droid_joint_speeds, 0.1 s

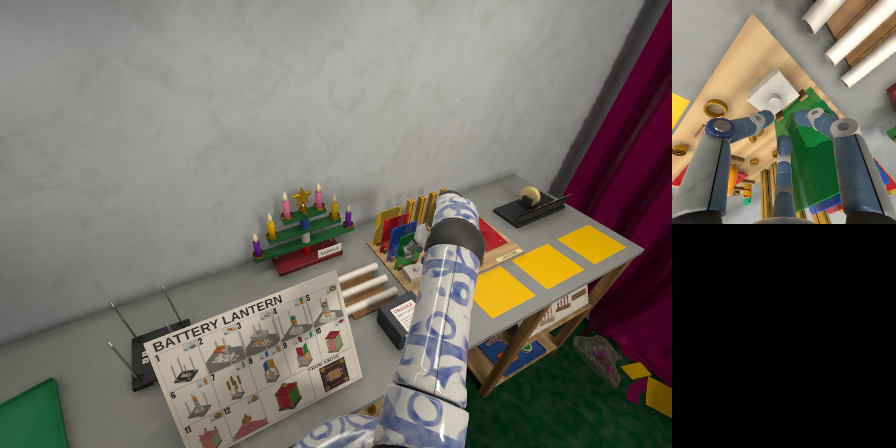R joints 48 69 4 50 10 51 -67, 557 -452 103, 25 0 -97, 94 25 25, 28, tips 0 -22 147, 20 11 146, -19 11 147. Torso joints 581. Base. Camera 16 113 858, 68 -34 -65, -45 -89 0

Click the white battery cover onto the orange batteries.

[0.03, 0.23, 0.02, -0.06, 0.00, -0.15, -0.06, 0.80, 0.000, 0.000, 0.000, 0.000, 0.000, 0.000, 0.000, 0.000, 0.000, -0.001, 0.000, 0.000, 0.00]
